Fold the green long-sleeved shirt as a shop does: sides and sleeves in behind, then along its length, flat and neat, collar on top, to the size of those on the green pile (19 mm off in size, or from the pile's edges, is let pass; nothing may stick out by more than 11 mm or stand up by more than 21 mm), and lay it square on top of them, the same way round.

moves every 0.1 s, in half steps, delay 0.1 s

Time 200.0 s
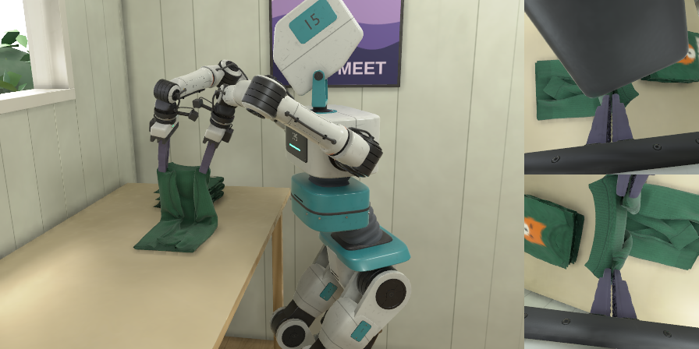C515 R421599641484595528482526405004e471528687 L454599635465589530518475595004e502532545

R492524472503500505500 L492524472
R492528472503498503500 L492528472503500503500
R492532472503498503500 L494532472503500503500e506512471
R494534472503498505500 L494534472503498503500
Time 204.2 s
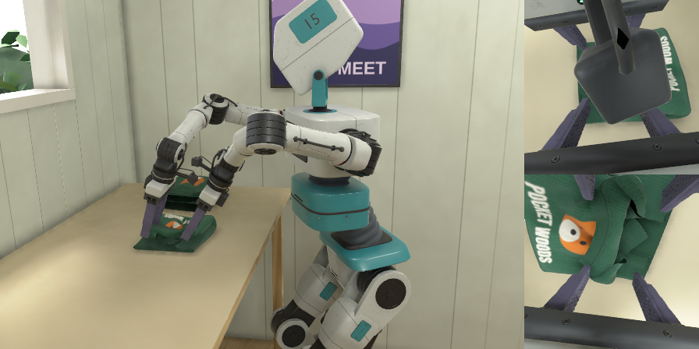C515 R414637611469594516481510402087e461554667 L445637605450585519518489598088e502550526

R505498507490500500519 L496498509489500502519
R503496505487500501500 L496498507487500501500
R503500503489500502500 L497500503490500500500
R502506500494500499500 L500504502494500499500
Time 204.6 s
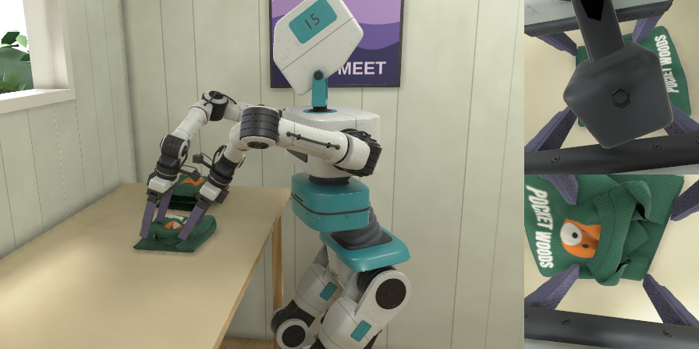C515 R415636612468594508481501402115e460552674 L444636607449585511519498598115e499548533

R500512500 L500508500
R500516500500500500500 L500510498
R500514500500500500494 L500510498500500500494
R501508496500500500500 L499508496
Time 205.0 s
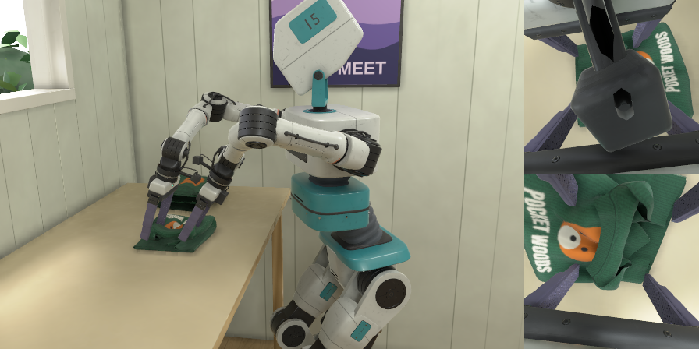C515 R416639612469595506481500402115e459553676 L444638606449586510519500598115e498548535

R498504491500500502488 L498504491500500502488
R497504485 L497502485
R496502479500500500494 L496502479502500500494
R496502472 L495502474
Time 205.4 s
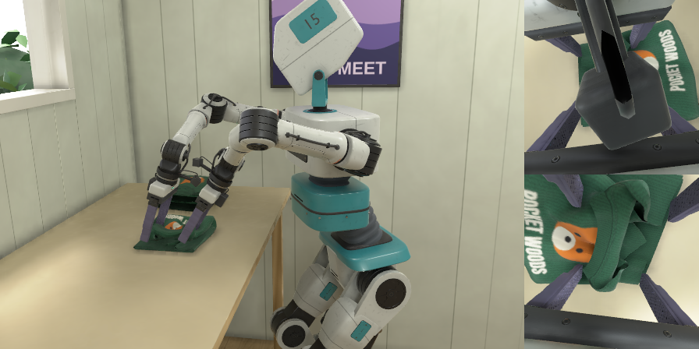C515 R415640610468595506481500402103e459554674 L444639605449585509519500598103e498549533

R494502470502500502494 L494502470500500502494e515494479
R495500468 L495502468
R493500468500500502494 L495502468500500502494
R494500470 L493502468
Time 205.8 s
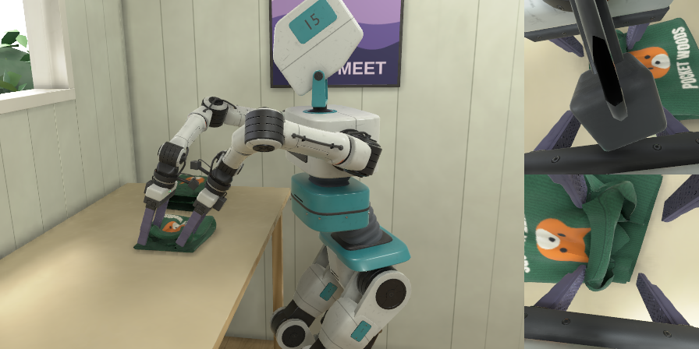C515 R414640603467594507481500402085e460556667 L443639597448585510519500598085e502549528

R496502472500500500486 L494502472500500500487
R493502474500500502500 L495500474
R493502474500500502488 L495502474500500500487
R495502474500500502500 L494502472
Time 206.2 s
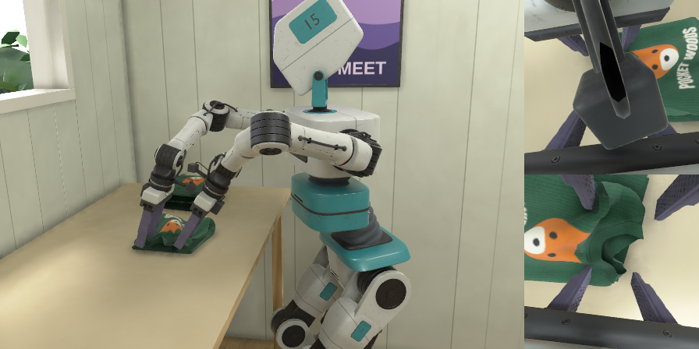C515 R413641597467594507481500402062e462559661 L441640591448585510519500598062e505550523

R496502472500500502487 L494502472500500502487
R493500474 L495502474
R495500474502500502487 L495502474500500500487
R497502477 L494502478
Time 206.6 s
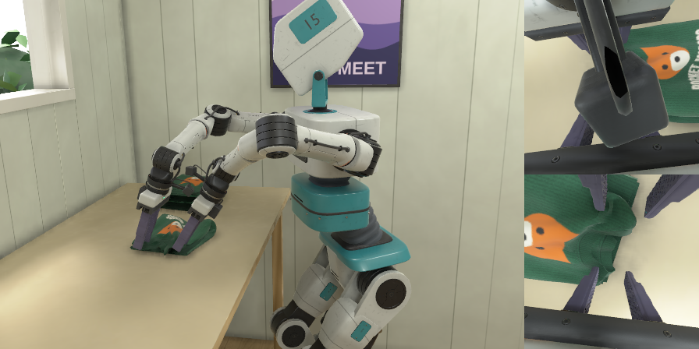C515 R411641591466594507481500402036e463561654 L440640585447584511519500598036e508551519

R496502481499500504487 L496500481500500502487e510496490
R497500487 L497500485
R498498489 L498500489
R497494493 L501494494
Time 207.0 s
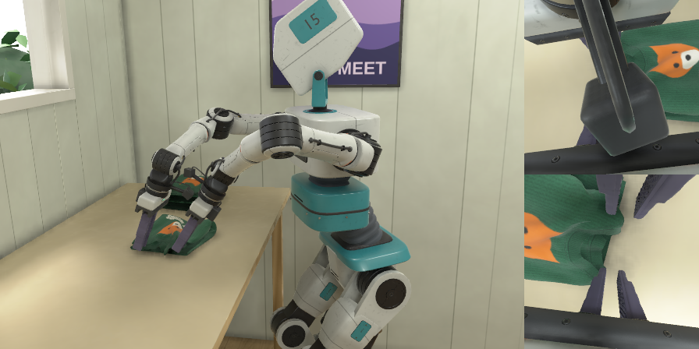C515 R411641587464593507481500402020e466563650 L439640581446584511519500598020e510550517

R497486497 L503486497
R498472498 L507474497500500502500
R498462498 L509466498
R496456499 L511460498502500502500
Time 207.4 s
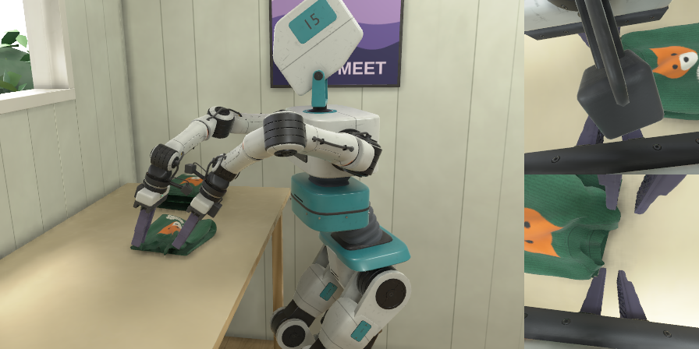C515 R410637586464593507481500402020e466562649 L440636580446583510519500598020e512549515

R496458501 L509460498
R498472500 L507474497
Le503488503
hold
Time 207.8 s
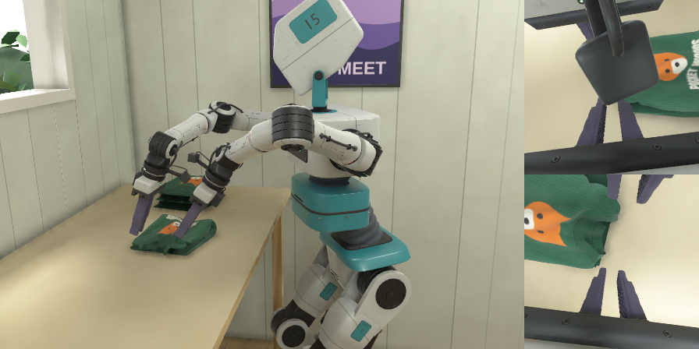C515 R410629586464593507481500402020e467558649 L442629580445583511519500598020e516546513

hold
hold
hold
R505492515504486499500 L499492485495510497500
R510482531507474497503 L500484469487518493503
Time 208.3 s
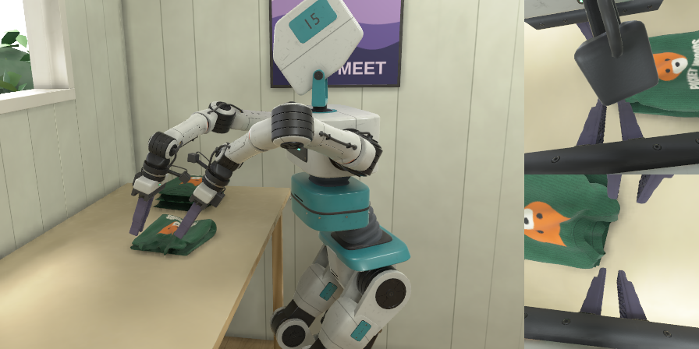C515 R410629586464593507481500402020e467558648 L442629580445583511519500598020e516545514

R510476537507470497500 L501482465486522491500
R513478535509470496505 L501484467488522491505
R515480534510472494500 L498484469488522491500
R516482532508472493500 L498482469486524491503
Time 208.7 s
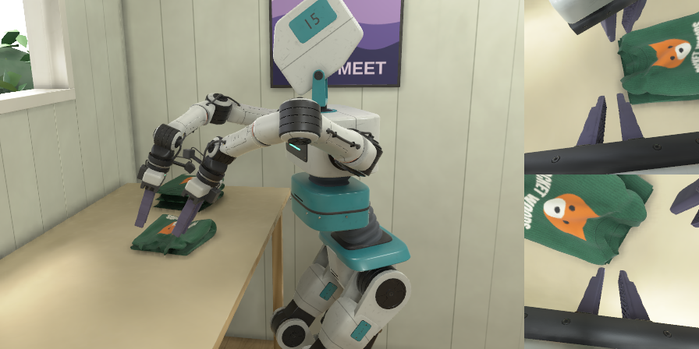C515 R412626592464593504500505400025e464552660 L442626574451586511532507594020e521542511

R516484532507470495500 L500484469486522491500
R518484530509470496503 L500486471488522491500
R518486529510472494500 L500488471487522493500
R519488527508472493500 L498490471485522493503
